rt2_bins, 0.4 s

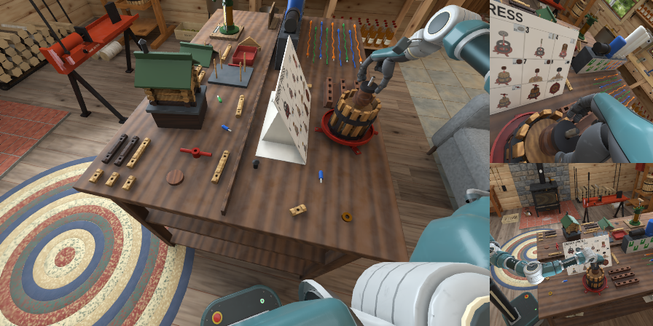R 575 -591 238, -1 -2 -100, 100 8 -1, 57, tips 15 11 125, 24 82 125, 7 82 125, -10 41 61, -22 39 55. Base. Camera 123 -28 631, 55 -17 -82, -29 -96 0

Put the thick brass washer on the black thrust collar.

0 114 136 171 128 128 128 106 128 128 128 128 128 128 128 128 128 128 127 130 128 129 130 128 128 128
